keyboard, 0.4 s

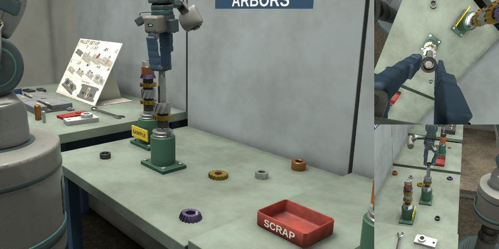R -65 164 1289, 4 100 7, 54 -8 84, 34. Base. Camera 473, 0 26 97, 100 0 0

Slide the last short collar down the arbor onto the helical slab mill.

> d1 f19 x34
